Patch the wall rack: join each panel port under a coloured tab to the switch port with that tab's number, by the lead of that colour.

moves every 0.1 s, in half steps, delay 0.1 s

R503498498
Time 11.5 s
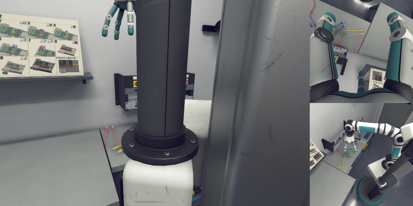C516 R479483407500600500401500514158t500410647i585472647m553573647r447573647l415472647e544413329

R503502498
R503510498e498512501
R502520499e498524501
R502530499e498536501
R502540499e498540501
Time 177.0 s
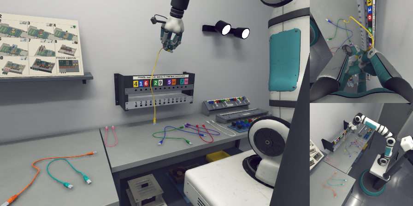C516 R516492463479590537559481578006t500496640i486504615m506510640r493515641l521508590e577461353

hold
hold
hold
hold
hold
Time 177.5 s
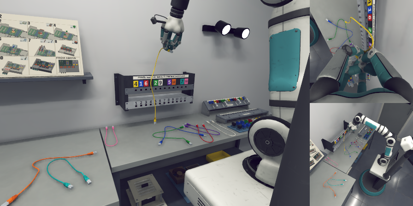C516 R516492463479590537559481578006t500496640i486504615m506510640r493516641l521508590e577461353

hold
hold
hold
hold
hold
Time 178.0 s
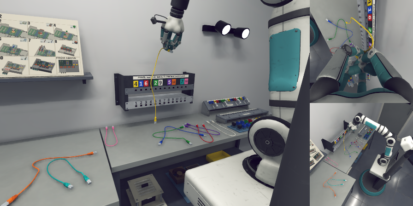C516 R516492463479590537559481578006t500496640i486504615m506510640r493516641l521508590e577461353

hold
hold
hold
hold
hold
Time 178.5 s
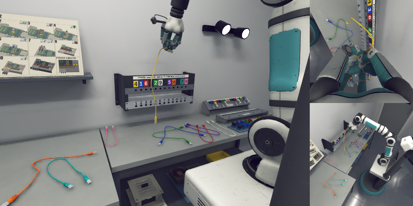C516 R516492463479590537559481578006t500496640i486504615m506510640r493515641l521508590e577461353

hold
hold
hold
hold
hold
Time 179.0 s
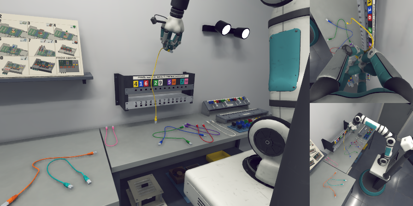C516 R516492463479590537559481578006t500496640i486504615m506510640r493516641l521508590e577461353

hold
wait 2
R501498494500496500500
R498498489501492497500
R494498485501486494500
R491498480501482494500
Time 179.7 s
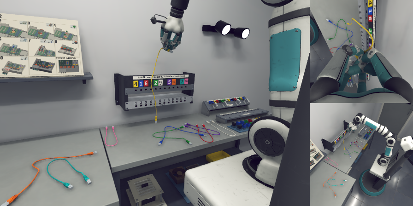C516 R516492463479590537558481579006t500496640i486504615m506510640r493516641l521508590e577461353

R488498475503476493500
R485498471504472492500
R482500466505466489500
R479500461504462488500
R474500455505456487500
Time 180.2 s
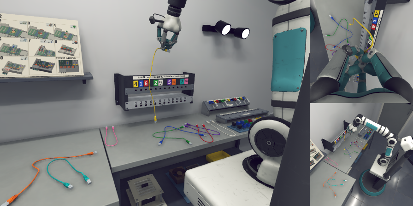C516 R511492455478591535535474590006t500496640i486504615m506510640r493516641l521508590e578461350

R472500451508452487500
R469500446510446486500
R468500442510442486500
R468506442510442486500
R469510446511444488500
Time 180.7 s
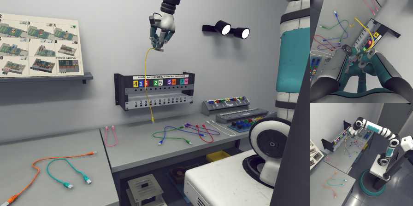C516 R504493444475592531493466594006t500496640i486504615m506510640r493516641l521508590e580461346

R472516451509450489500
R475522456509454489500
R479524461509460492500
R482524466507464493500
R485524471506470494500
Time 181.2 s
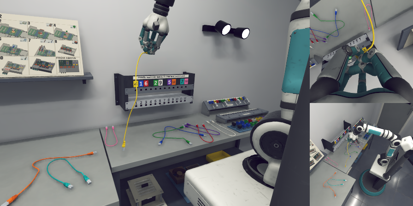C516 R494498429471592527445461574006t500496640i486504615m506510640r493516641l521508590e584460342

R486524476504474495500
R489524481502480496500
R493524486502484496500
R498524489501490497500
R501522494501496497500
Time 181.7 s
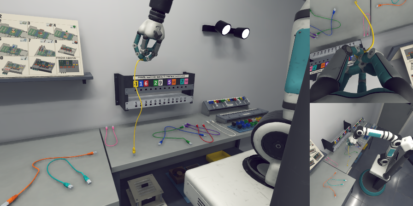C516 R490505423470592525428461558006t500496640i486504615m506510640r493516641l521508590e585461341

R502518499499498498500
R503512501
R503506501
hold
hold
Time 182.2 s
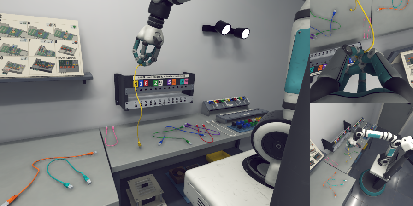C516 R490509422471593523426463556006t500496640i486504615m506510640r493516641l521508590e585460341

hold
hold
hold
hold
R522524529504488492500
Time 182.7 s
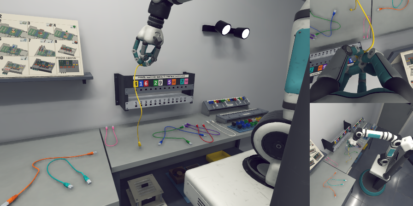C516 R490509422471593523426463556006t500496640i486504615m506510640r493516641l521508590e585460341

R541548557507476486500
R548560571508472483500
R547560572508470483500
R544562569508468483500
R542562566509466484500
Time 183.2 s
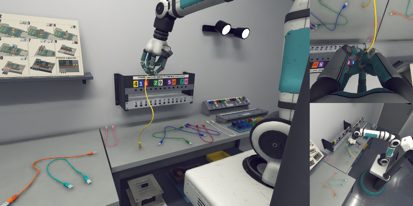C516 R499521436477595523413470538006t500496640i486504615m506510640r493516641l521508590e581461345

R538566564508460483500
R535570563507454481500
R533574562507452481500
R529574560508450483500
R523576559510448483500
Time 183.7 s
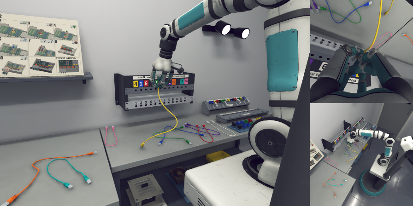C516 R508540453484596521401484500006t500496640i486504615m506510640r493516641l521508590e574462356

R516576559512448482500
R499576556515448483500
R485572553516448484500
R481562547514458488500
R483548538510472493500
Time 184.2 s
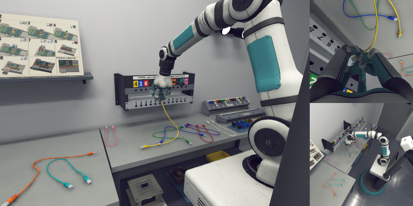C516 R509561469488596525412501453006t500496640i486504615m506510640r493516641l521508590e566467371

R485534535508486497500
R487526531504494499500
R489520529
R490518528
R491514523
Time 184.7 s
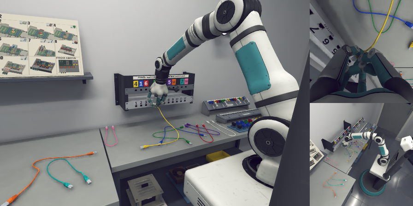C516 R505571479488595528419507441006t500496640i486504615m506510640r493516641l521508590e561472380

R494510516
R496504512
R498502511
hold
hold
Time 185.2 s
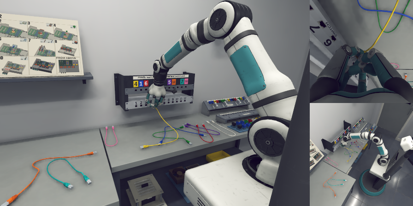C516 R502574484488595528419507442006t500496640i486504615m506510640r493516641l521508590e558476385

hold
hold
hold
hold
hold
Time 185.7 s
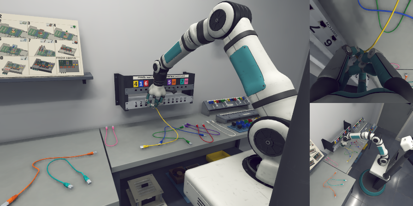C516 R502574484488595528419507442006t500496640i486504615m506510640r493516641l521508590e558476385

hold
hold
hold
hold
hold
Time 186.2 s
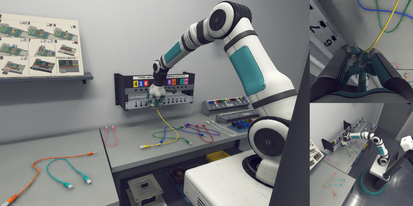C516 R502574484488595528419507442006t500496640i486504615m506510640r493516641l521508590e558476385

hold
hold
hold
hold
hold
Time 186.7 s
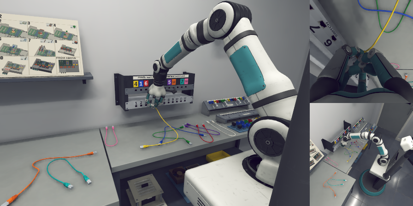C516 R502574484488595528419507442006t500496640i486504615m506510640r493516641l521508590e558476385

hold
hold
R501500502497500502500
R499500506496500505500
R501502509496500508500
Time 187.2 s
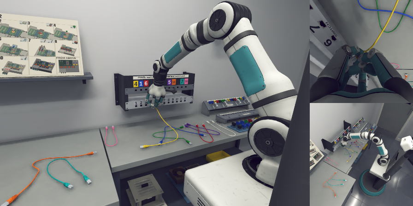C516 R502574484487595528419506442006t500496640i486504615m506510640r493516641l521508590e558476385

R500500507496500508500
R500500507496500505500
R499500506
R501500504
R502498503
